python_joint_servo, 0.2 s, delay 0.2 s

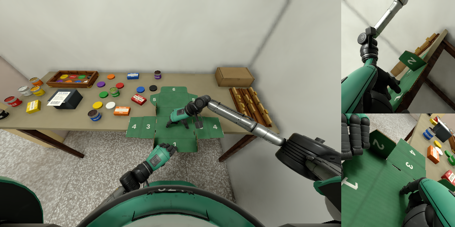R joints 43 34 -61 92 75 -59 -45, 429 -35 795, -1 -2 -100, 8 100 -2, 70, tips 15 -12 123, 16 102 125, 6 44 75, -10 40 66, -21 39 60. L joints -26 28 -32 113 -31 10 25, 295 -7 784, 55 -44 -71, -40 60 -69, 20, tips 15 -22 124, 15 -71 126, 6 -44 74, -10 -40 66, -21 -39 60. Torso joints 298. Base. Head 0 49. Camera 107 0 1345, 60 0 -80, 0 -100 0
right.servo_j([0.755, 0.602, -1.071, 1.606, 1.302, -1.031, -0.777])
right.gripper.move(0.070)
right.move_thumb(0.015, -0.012, 0.123)
right.move_index(0.016, 0.102, 0.125)
right.move_middle(0.006, 0.044, 0.075)
right.move_ring(-0.010, 0.040, 0.066)
right.move_little(-0.021, 0.039, 0.060)
left.servo_j([-0.446, 0.492, -0.562, 1.965, -0.539, 0.182, 0.443])
left.gripper.move(0.020)
left.move_thumb(0.015, -0.022, 0.124)
left.move_index(0.015, -0.071, 0.126)
left.move_middle(0.006, -0.044, 0.074)
left.move_ring(-0.010, -0.040, 0.066)
left.move_little(-0.021, -0.039, 0.060)
torso.move(0.298)
base.move(0.000, 0.000, 0.000)
head.move(0.000, 0.854)

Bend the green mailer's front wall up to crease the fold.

right.servo_j([0.746, 0.597, -1.083, 1.577, 1.288, -1.027, -0.789])
right.gripper.move(0.055)
right.move_index(0.016, 0.092, 0.127)
left.servo_j([-0.440, 0.494, -0.565, 1.965, -0.538, 0.178, 0.447])
left.gripper.move(0.021)
left.move_thumb(0.015, -0.022, 0.125)
left.move_middle(0.006, -0.044, 0.075)
head.move(-0.003, 0.854)
